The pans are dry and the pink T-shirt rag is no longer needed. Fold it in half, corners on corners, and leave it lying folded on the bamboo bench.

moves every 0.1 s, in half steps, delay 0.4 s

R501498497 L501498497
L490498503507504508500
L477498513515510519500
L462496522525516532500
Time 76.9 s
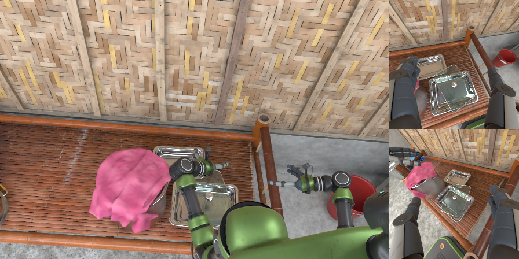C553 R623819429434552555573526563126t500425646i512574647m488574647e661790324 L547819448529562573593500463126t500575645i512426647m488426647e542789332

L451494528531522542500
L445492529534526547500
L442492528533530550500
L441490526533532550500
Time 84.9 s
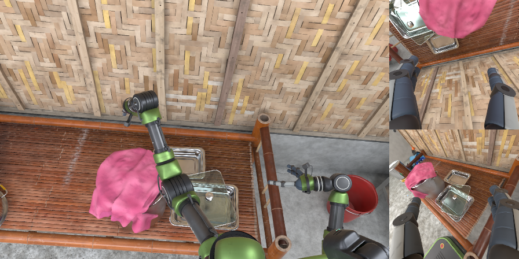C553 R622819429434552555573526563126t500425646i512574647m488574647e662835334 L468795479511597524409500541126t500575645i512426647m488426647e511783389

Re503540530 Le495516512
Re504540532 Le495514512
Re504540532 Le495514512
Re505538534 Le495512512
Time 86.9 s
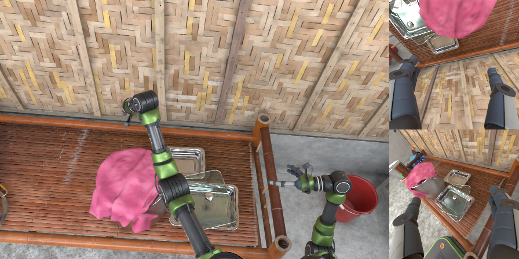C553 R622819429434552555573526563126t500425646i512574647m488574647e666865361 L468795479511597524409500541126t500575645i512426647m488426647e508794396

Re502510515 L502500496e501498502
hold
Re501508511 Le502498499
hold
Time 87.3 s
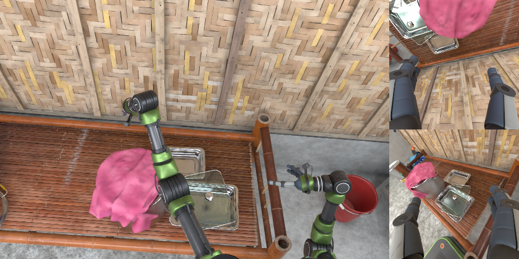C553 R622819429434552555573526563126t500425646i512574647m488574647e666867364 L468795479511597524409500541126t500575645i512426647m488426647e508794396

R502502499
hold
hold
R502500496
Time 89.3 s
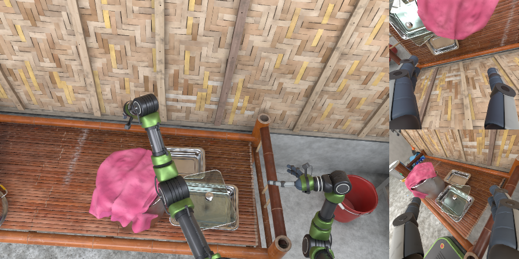C553 R622819429434552555573527563126t500425646i512574647m488574647e667871371 L469802479511597524409500541126t500575645i512426647m488426647e508801396

Re504512532 L502546496e503546501
Re504512532 L502548496e503548501
Re503512530 L502552496e503550501
Re505512529 L502554496e501552502
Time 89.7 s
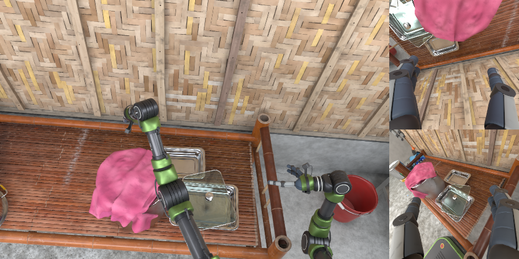C553 R622819429434552555573527563126t500425646i512574647m488574647e668874376 L468810479511597524409500541126t500575645i512426647m488426647e508808396

Re504510528 L503554498e501554502
Re504510528 L502554499e501554502
Re504510528 L502554499e501554502
Re504510528 L501554497e501554502
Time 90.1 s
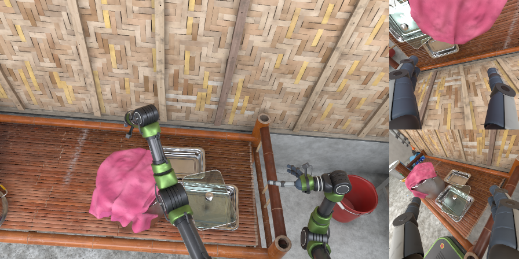C553 R622819429434552555573527563126t500425646i512574647m488574647e669876382 L468819479511597524409500541126t500575645i512426647m488426647e508818396

Re503510526 L502554496e501554502
Re504508523 L502554496e501554502
Re503508521 L502550496e501550502
Re503508521 L502548496e501548502
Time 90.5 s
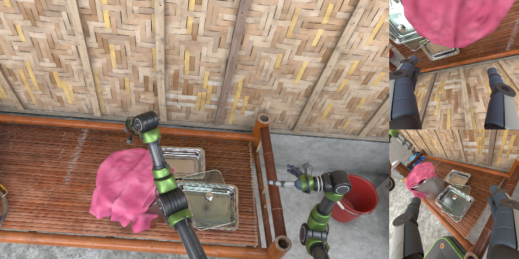C553 R622819429434552555573527563126t500425646i512574647m488574647e669877387 L468829479511597524409500541126t500575645i512426647m488426647e508828396

Re503508521 L501548497e501546502
R503500498e502508520 L501548497e503546501
Re504506519 L502544499e503542501
Re503506517 L503540498e503540501
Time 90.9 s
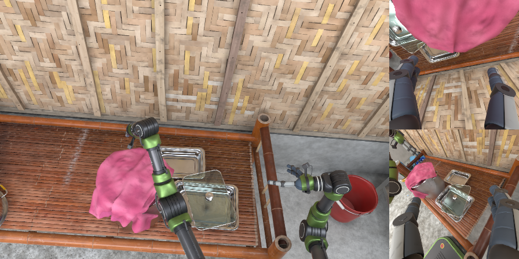C553 R622819429434552555573527563126t500425646i512574647m488574647e670878391 L468837479511597524409500541126t500575645i512426647m488426647e508837396

Re502506515 L503538498e503538501
Re501506511 L502536496e500536500
Re500504509 L501532497e500532500
Re499504507 L501528497e500528500
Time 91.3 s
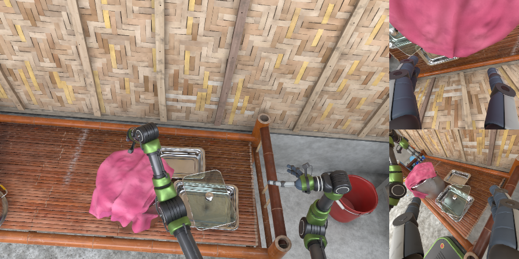C553 R622819429434552555573527563126t500425646i512574647m488574647e670879394 L468846479511597524409500541126t500575645i512426647m488426647e508845396

Re500506504 L501524497e500524500
R501500497e500506504 L501520497e501520502
L502516496
Re499506503 L502512496e503512501
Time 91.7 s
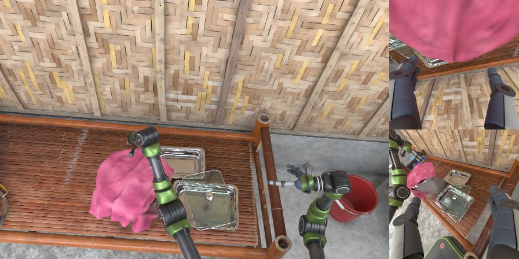C553 R622819429434552555573527563126t500425646i512574647m488574647e671879396 L468853479511597524409500541126t500575645i512426647m488426647e508851396

hold
hold
L502498499
hold
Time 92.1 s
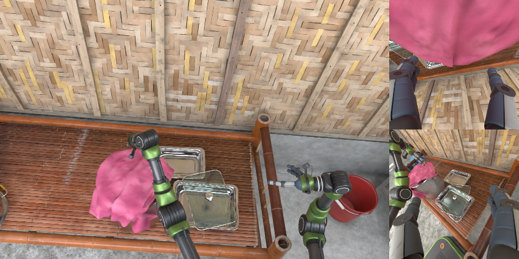C553 R622819429434552555573527563126t500425646i512574647m488574647e671879397 L468856479511597524409500541126t500575645i512426647m488426647e508855396

hold
L505508504491502505500
L508520509483504507500
L512532514478506510500
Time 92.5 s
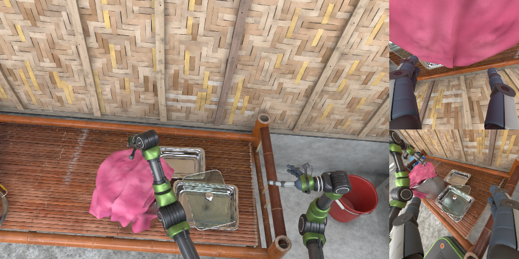C553 R622819429434552555573526563126t500425646i512574647m488574647e671879397 L468856479511597524409500541126t500575645i512426647m488426647e508855396

L511540512478504510500
L508540507483502510500
L504536502488502507500
L503530501491500505500
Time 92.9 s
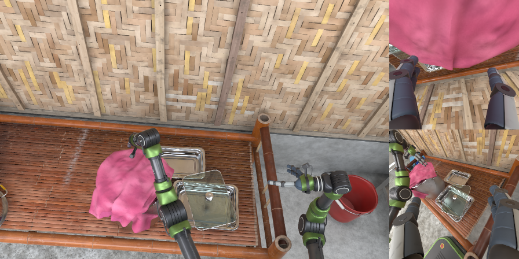C553 R622819429434552555573526563126t500425646i512574647m488574647e671879397 L469859480508598516410500543126t500575645i512426647m488426647e510851397

L502526499495500503500
L503522498497500502500
L502520496497500502500
hold
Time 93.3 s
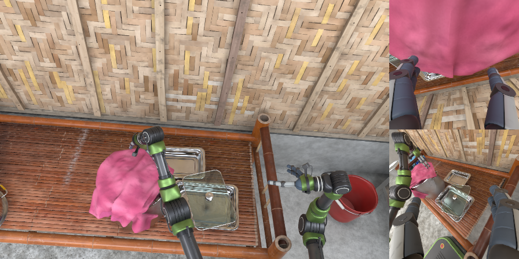C553 R622819429434552555573526563126t500425646i512574647m488574647e671879397 L470867481504600506410500544126t500575645i512426647m488426647e513849398

hold
L501500497
hold
hold
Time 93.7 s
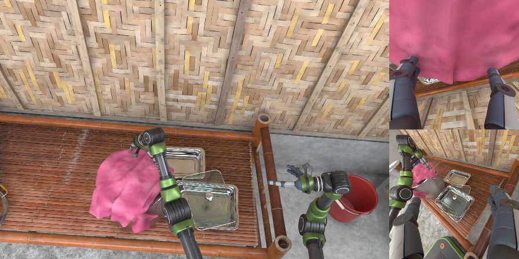C553 R622819429434552555573527563126t500425646i512574647m488574647e671879397 L470870481503600504410500544126t500575645i512426647m488426647e513851398

hold
hold
hold
L502500496t500493500i500507500m500507500
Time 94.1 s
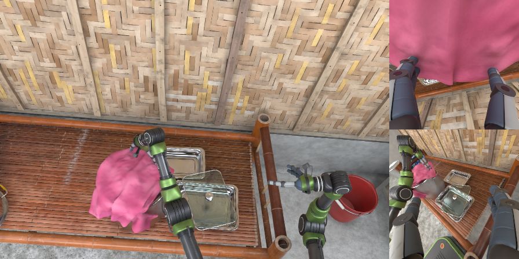C553 R622819429434552555573527563126t500425646i512574647m488574647e671879397 L470870481502600504410500544126t500575645i512426647m488426647e514851398

Lt500488500i500512500m500512500
Lt500488500i500512500m500511500
Lt500488500i500512500m500511500
Lt500488500i500512500m500511500
Lt500488500i500513500m500511500
Lt500494501i500505501m500503500
L501498497t500481500i500516501m500513500
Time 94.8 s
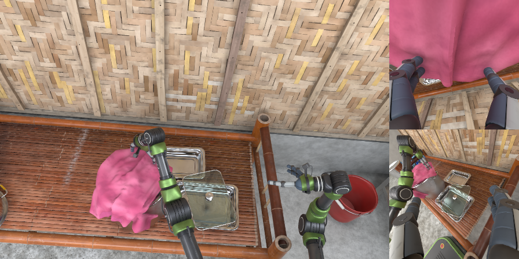C553 R622819429434552555573527563126t500425646i512574647m488574647e671879397 L470870481502600504410500543106t500562645i512438646m488440647e514851398

Lt500469497i500525500m500523499
Lt500467494i500528498m500526498
L499500498t500476493i500526496m500523496
Lt500487497i500520497m500516497
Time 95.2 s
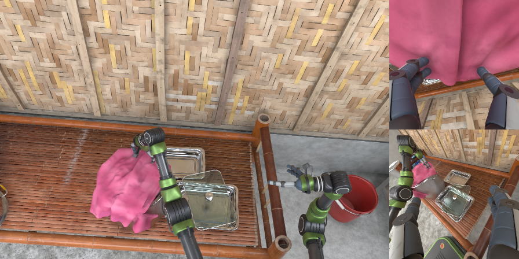C553 R622819429434552555573527563126t500425646i512574647m488574647e671879397 L470870481503600504410501543084t500550646i512447647m488450647e514851398

L499498498t500497501i500511499m500508499
Lt500502503i500505501m500502501
L501498497t500504503
L501498497i500501501m500499501
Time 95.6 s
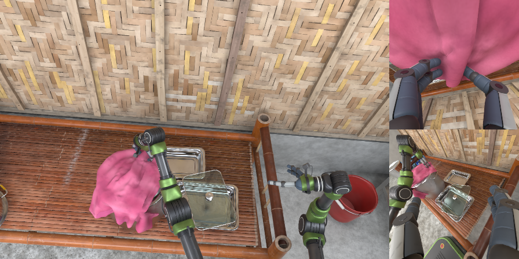C553 R622819429434552555573527563126t500425646i512574647m488574647e671879397 L470870481503600504410501543021t500516640i512476644m488479644e514850398

Lt500502502i500500501m500499501
Lt500502501i500499501m500499501
Lt500502501
hold
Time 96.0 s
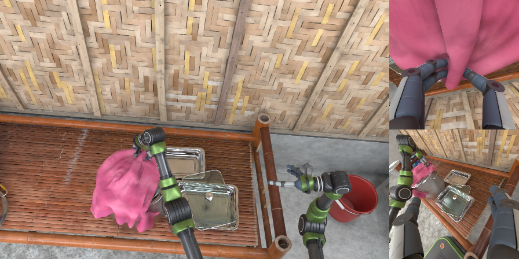C553 R622819429434552555573527563126t500425646i512574647m488574647e671879397 L470869481503600504410501543020t500518643i512480645m488481645e514850398

hold
Lm500499501
Li500499501
hold
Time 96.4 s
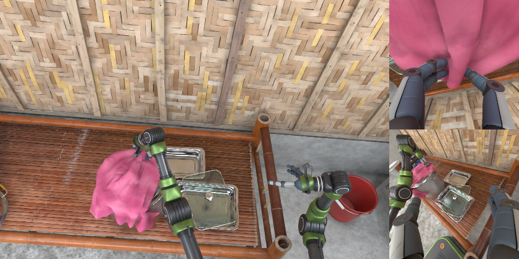C553 R622819429434552555573527563126t500425646i512574647m488574647e671879397 L470869481503600504410501543024t500521645i512480645m488480646e514850398

hold
hold
Lt500501501
hold
hold
Lm500501500
Lt500499500
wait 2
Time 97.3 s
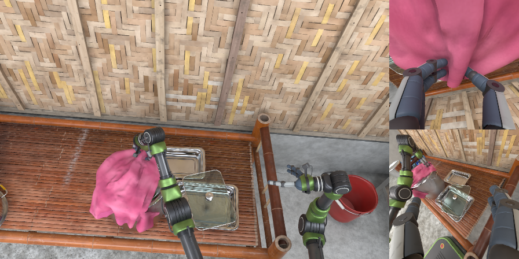C553 R622819429434552555573527563126t500425646i512574647m488574647e671879397 L470869481503600504410501543026t500522646i512479646m488478647e514850398

Li500501501
hold
Li500501500m500501500
Lt500499500
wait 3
L502496496508500514500i500501500
L504494495514500529500
R502500499 L509494495520498539500m500501500
L510494494520498539500
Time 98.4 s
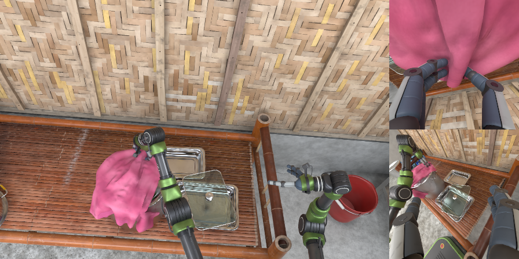C553 R622819429434552555573527563126t500425646i512574647m488574647e671879397 L470870481503600504410501543023t500520646i512480646m488480647e514850398

L508494493514498529500
hold
Lt500499500
hold
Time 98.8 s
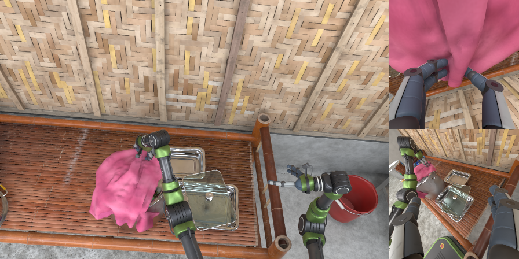C553 R622819429434552555573527563126t500425646i512574647m488574647e671879397 L470869481487598512411483542023t500520646i512480646m488481647e518868400

hold
hold
hold
L499498498
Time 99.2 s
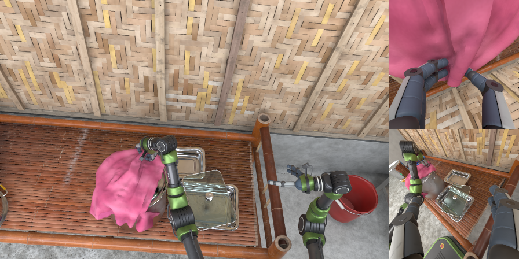C553 R622819429434552555573527563126t500425646i512574647m488574647e671880397 L470868481478596516413473541021t500520646i512481646m488481646e520873400

hold
Li500501500
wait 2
Lt500518500
Lt500527502
Lt500529501
Lt500524499
Lt500515498
hold
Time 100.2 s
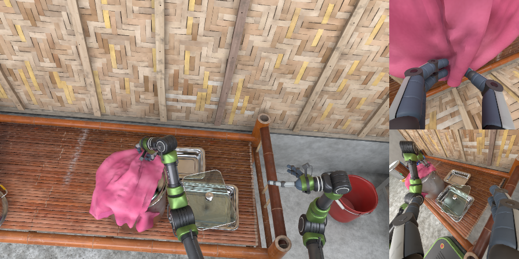C553 R622819429434552555573527563126t500425646i512574647m488574647e671880397 L470868481478596516413473541030t500529646i512482646m488481646e519872400

hold
hold
hold
hold
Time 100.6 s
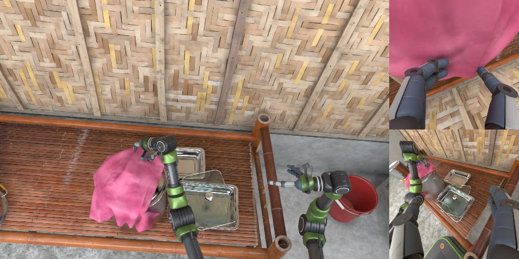C553 R622819429434552555573527563126t500425646i512574647m488574647e671880397 L470868481478596516413473541058t500557646i512482646m488481646e519872400

hold
hold
hold
hold
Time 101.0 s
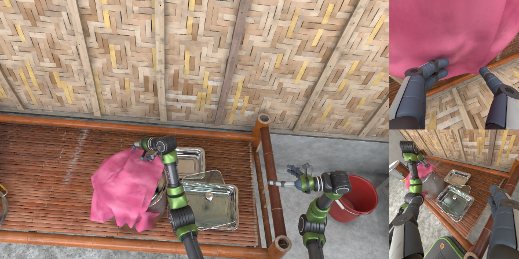C553 R622819429434552555573527563126t500425646i512574647m488574647e671880397 L470868481478596516413473541060t500558646i512482646m488481646e519872400

hold
hold
hold
hold
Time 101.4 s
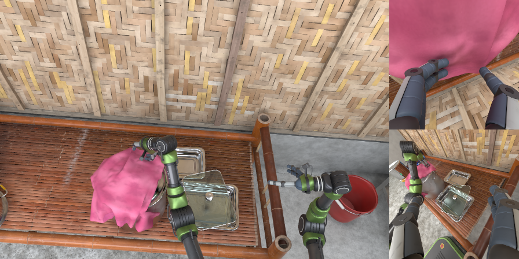C553 R622819429434552555573527563126t500425646i512574647m488574647e671880397 L470868481478596516413473541060t500558646i512482646m488481646e519872400

hold
hold
hold
hold
hold
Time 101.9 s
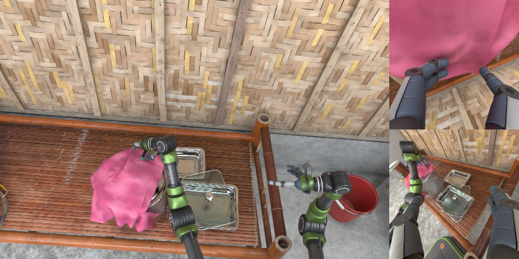C553 R622819429434552555573527563126t500425646i512574647m488574647e671880397 L470868481478596516413473541060t500558646i512482646m488481646e519872400

hold
L503500498
L511502491498500497500
L523502484496500493500
L534502478495500491500
L539502475495500491500
L540502473497500490500
L540502473498500492500i500498501
L538502474496502493500
